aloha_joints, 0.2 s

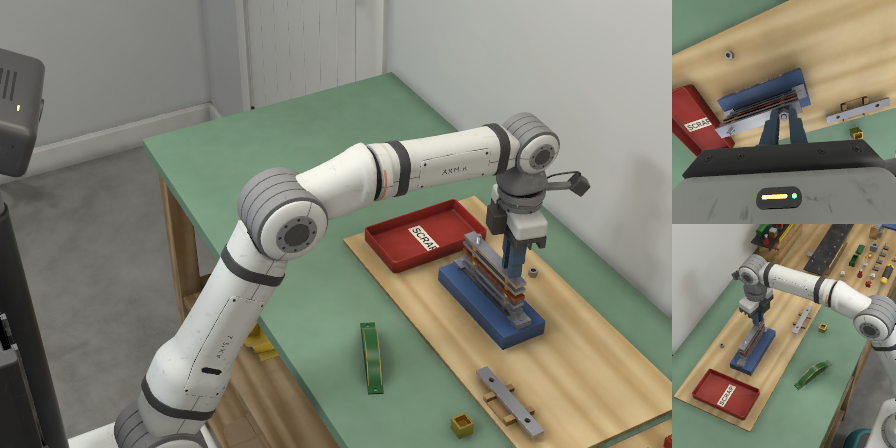R joints 3 25 70 0 85 -168, 634 -28 131, 0 0 -100, -25 -97 0, 13. Torso joints 294. Base. Camera -149 -980 1154, 36 70 -62, 89 -46 -1
[0.048, 0.436, 1.226, -0.002, 1.482, -2.937, 0.12, 0.294, 0.000, 0.000, 0.000]

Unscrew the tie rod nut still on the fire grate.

[0.048, 0.436, 1.226, -0.002, 1.481, -2.936, 0.25, 0.294, 0.000, 0.000, 0.000]
